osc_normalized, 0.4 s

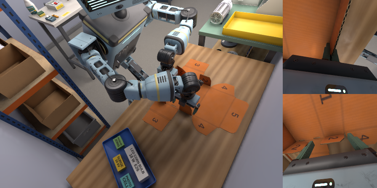R 621 -168 51, -12 1 -99, 99 -2 -12, 110. L 450 -49 23, 1 -1 -100, -100 1 -1, 3. Base. Camera 828 -565 776, -50 38 -78, 77 60 -20

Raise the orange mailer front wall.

[-0.126, -0.001, 0.071, 0.000, 0.000, 0.014, -1.00, -0.002, -0.005, -0.043, 0.000, 0.000, 0.000, 1.00, 0.000, 0.000, 0.000]
